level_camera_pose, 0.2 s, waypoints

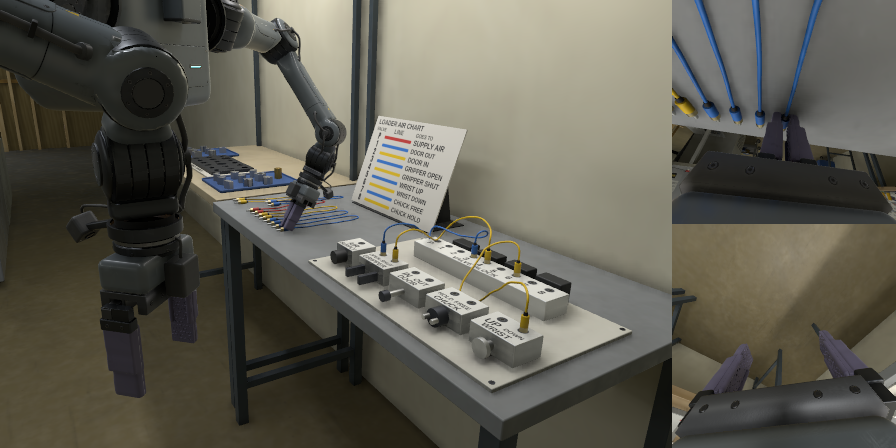R -184 298 477, 0 100 0, 23 0 97, 94. L -131 438 1379, -43 87 -25, 50 0 -87, 11. Base. Camera 456, 0 30 95, 100 -1 0
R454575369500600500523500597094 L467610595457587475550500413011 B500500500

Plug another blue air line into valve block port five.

L469603593457588478546500411000
